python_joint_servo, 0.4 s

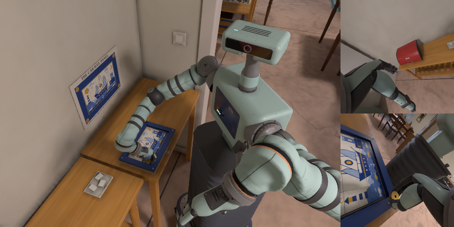R joints 53 28 -59 73 135 -128 -74, 390 -116 70, 1 0 -100, -99 16 -1, 18, tips 13 23 104, 18 53 106, 3 54 106. L joints -12 114 54 95 140 -106 55, 378 415 575, 0 0 -100, -100 0 0, 81, tips 13 10 103, 18 -89 104, 3 -90 105. Torso joints 333. Base. Camera 511 601 1092, -23 -68 -70, -95 31 0
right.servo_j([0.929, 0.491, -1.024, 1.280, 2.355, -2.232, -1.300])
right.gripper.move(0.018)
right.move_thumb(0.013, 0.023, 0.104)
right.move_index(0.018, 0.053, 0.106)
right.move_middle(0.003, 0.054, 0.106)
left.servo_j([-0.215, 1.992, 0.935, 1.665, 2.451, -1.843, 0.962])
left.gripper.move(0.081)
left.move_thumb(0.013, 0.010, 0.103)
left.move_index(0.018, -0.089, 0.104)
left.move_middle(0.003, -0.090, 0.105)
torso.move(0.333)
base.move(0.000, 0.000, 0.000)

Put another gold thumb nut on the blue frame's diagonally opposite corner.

right.servo_j([0.978, 0.410, -1.106, 1.285, 2.385, -2.324, -1.347])
right.gripper.move(0.003)
right.move_thumb(0.014, 0.034, 0.102)
right.move_index(0.017, 0.046, 0.103)
right.move_middle(0.003, 0.049, 0.104)
left.servo_j([-0.215, 1.994, 0.935, 1.667, 2.452, -1.842, 0.965])
